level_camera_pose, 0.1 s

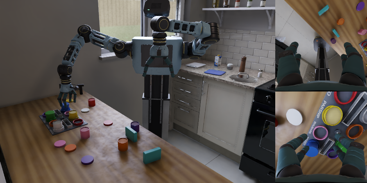R -457 553 1266, -3 100 -1, -38 -2 -92, 69, tips 19 -42 131, 19 43 131, -19 42 131, -19 -42 131. L 97 269 957, 0 100 0, -99 0 11, 112, tips 19 66 131, 19 -66 131, -19 -66 131, -19 66 131. Base. Camera 648, 0 35 94, 100 0 0
R386638566497600499462498408069t500500500i500500500m500500500r500500500 L524567489500600500401500511112t500500500i500500500m500500500r500500500 B500500500

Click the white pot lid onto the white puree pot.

R398641575499600500462499408069m500501500r500499500
